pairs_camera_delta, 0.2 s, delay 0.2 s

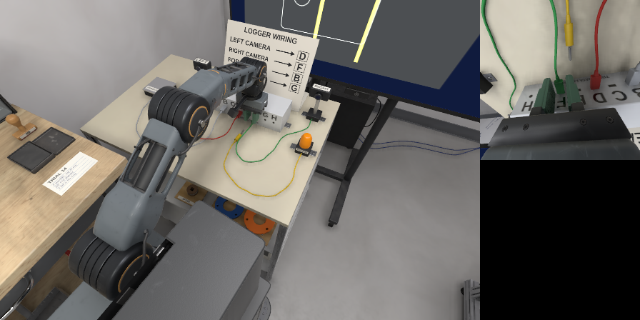R 42 -156 908, 3 59 80, -89 -36 30, 22. Base. Camera 706, -3 -60 -80

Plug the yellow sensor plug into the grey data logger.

position x=-50 y=+29 z=-28 rotation rx=+0.0 ry=+0.3 rz=+0.4 grip=+6 | base forward=+0 left=+0 turn_left=+0.0
